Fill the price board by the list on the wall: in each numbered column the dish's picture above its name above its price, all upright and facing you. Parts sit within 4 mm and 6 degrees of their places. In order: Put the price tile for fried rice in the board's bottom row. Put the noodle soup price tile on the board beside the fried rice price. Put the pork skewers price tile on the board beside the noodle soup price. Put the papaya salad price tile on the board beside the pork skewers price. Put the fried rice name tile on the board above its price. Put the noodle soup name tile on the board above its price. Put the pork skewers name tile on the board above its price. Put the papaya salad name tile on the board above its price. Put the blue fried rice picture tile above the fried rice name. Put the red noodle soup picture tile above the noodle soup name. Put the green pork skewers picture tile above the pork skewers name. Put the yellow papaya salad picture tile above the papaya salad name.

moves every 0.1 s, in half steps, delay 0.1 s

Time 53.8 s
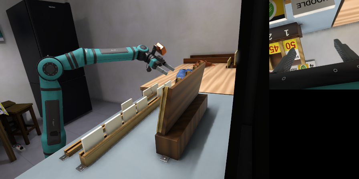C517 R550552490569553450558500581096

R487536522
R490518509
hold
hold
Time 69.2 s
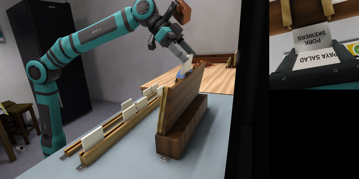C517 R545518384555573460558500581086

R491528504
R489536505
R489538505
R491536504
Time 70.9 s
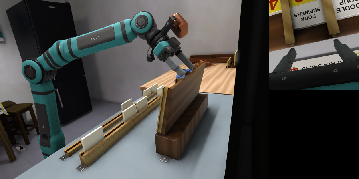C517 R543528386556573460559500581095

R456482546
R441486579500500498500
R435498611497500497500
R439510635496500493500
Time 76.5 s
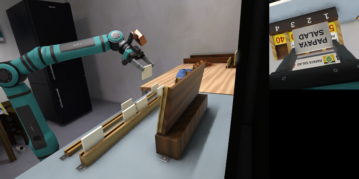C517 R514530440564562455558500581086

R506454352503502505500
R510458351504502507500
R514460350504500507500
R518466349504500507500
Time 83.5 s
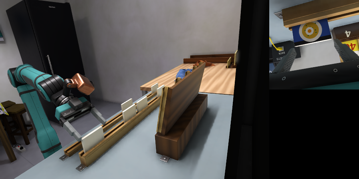C517 R457566366567557452558500581096

R498518500
hold
hold
hold
R499498502500500500481
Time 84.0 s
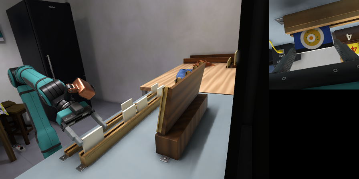C517 R457570366567557452558500581096

hold
hold
hold
R500496500
R500494500
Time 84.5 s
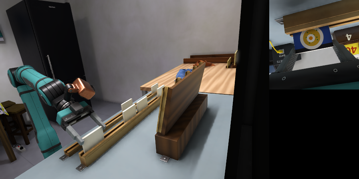C517 R457570366567557452558500581086

R498484500
R498468500
R501438504
R511406510
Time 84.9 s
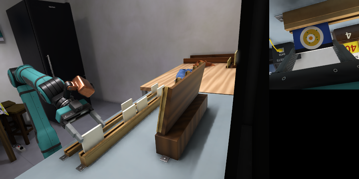C517 R457566366567557452558500581086

R529386526500500502500
R556384544
R582396564503500503500
R601412574503498503500
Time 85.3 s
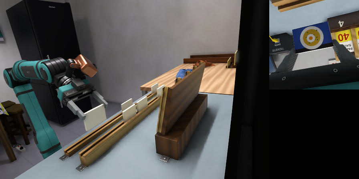C517 R463548371565558452559500581086

R610428580505498505500
R618438584505498505500
R623444587505498505500
R625450588505498505500
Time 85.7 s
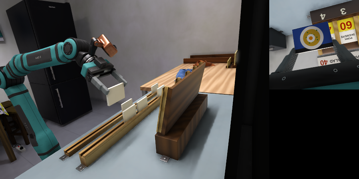C517 R483535385563562454559500581086

R627454588505498505500
R628458586505500505500
R630462585503500505500
R630464583503498505500
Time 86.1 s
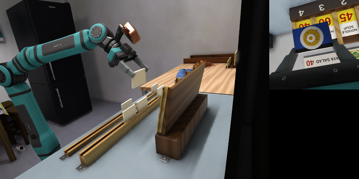C517 R505527400561566456559500581086

R632466583505498505500
R633466578505498505500
R636468575506500507500
R637472571506500507500
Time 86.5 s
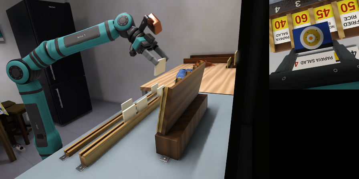C517 R529521414558569458559500581086

R640474566
R643478559503498503500
R637482546
R628490526502498501500
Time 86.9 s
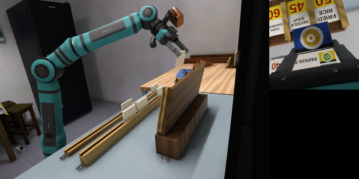C517 R555517425556573460558500581086

R605496507
R576502489
R544504485
R519502487
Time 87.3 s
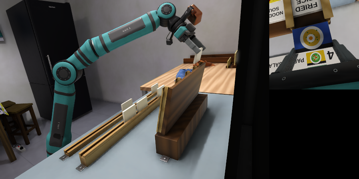C517 R573517427555574461558500581086

hold
hold
hold
R494504501
R492510502500502500500
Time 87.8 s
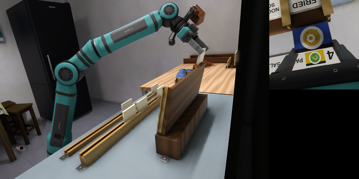C517 R575518426556573461558500582086

R490520502
R490528502
R490534502
R489536505
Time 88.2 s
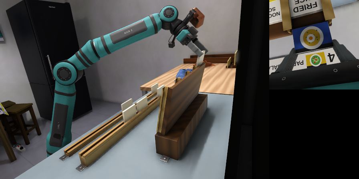C517 R574521426555573460559500581086

R491532504
R491524504
R492514502
R494504501
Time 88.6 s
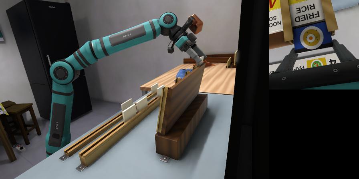C517 R573527427555573460559500581086

hold
hold
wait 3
R496494499
hold
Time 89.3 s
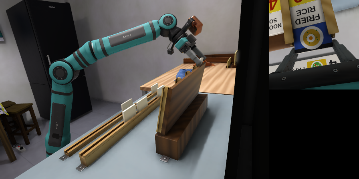C517 R573528427555573460559500581086

hold
hold
R496496499500500500510
hold
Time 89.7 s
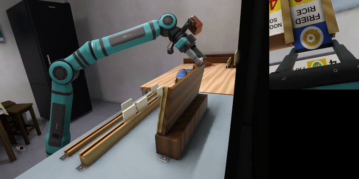C517 R573528427555573460559500581090

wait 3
R496496501
R493492504
R482484511
R468474520
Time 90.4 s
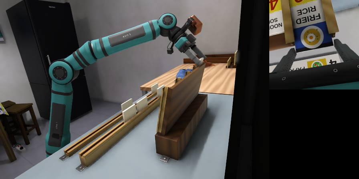C517 R572528427555573460559500581096

R445464543
R426464566498500499500
R414478594497500495500
R414500612494500493500
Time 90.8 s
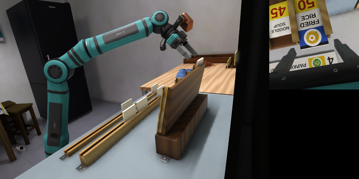C517 R563522435556573460559500581096

R421524623494500491500
R430538627493500489500
R437548627493500489500
R441552626493500489500
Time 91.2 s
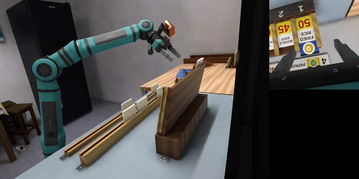C517 R550527457560567456559500581096

R445558625493498489500
R446562625493498489500
R448566622493500489500
R450572622493500489500
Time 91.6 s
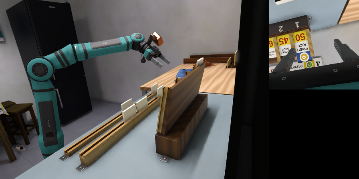C517 R541537479564561453558500581096

R453578617493500489500
R455582610494500491500
R459582593494500493500
R467580574
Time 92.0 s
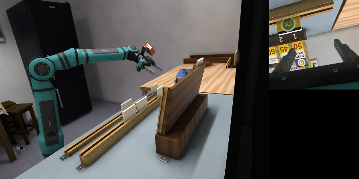C517 R533552500568554451559500581096

R475566548
R482550527
R488528511
hold
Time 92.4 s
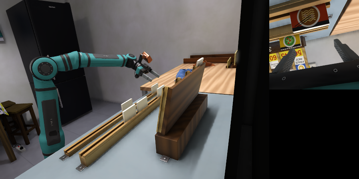C517 R529564508569553450559501581096

hold
hold
R498514500
R498532500
R498546500
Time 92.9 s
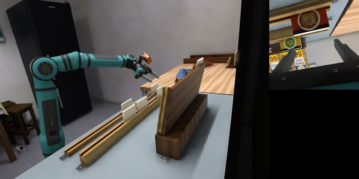C517 R529565509569553450559501581096

R498546500
R498540499
R498532500
hold
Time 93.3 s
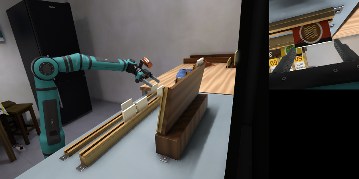C517 R529573509569553450559501581096

R496506501
hold
hold
hold
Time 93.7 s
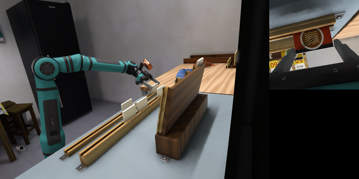C517 R529576509569553450559501581096

R498496499502500500480
hold
hold
hold
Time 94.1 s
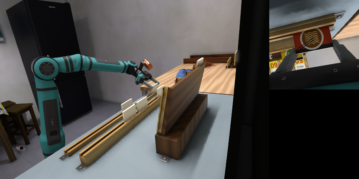C517 R529576509569553451559500581086

hold
R498494500
R498490500
R498476500
R496456499
R497422497
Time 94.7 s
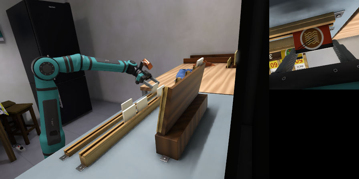C517 R529575509569553451559500581086

R499394488
R501376465500500500500
R505372437500500502500
R510380409503500503500
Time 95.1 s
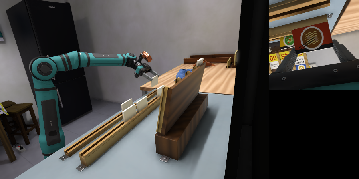C517 R529559507568554451559500581086

R514394389503500505500
R517410376506500507500
R517420370506500507500
R522430365506500507500
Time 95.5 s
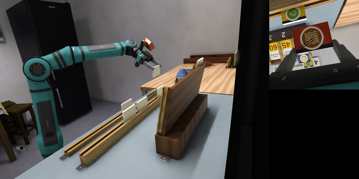C517 R532540489566557452558500581086

R523436362503500505500
R525440360503500505500
R527444359503500505500
R531450358504500507500
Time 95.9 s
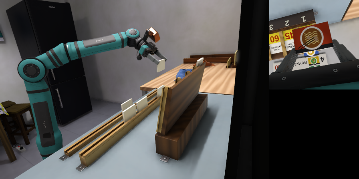C517 R536528465564562454558500581086

R535454357504500507500
R539458358504500507500
R541462358503502505500
R548468360503502505500
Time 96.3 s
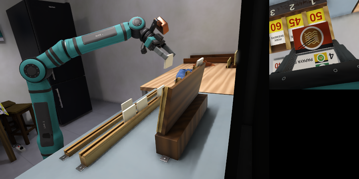C517 R543520439561567457558500582086

R553474363503502503500
R556484379503500503500
R555492400
R549500430
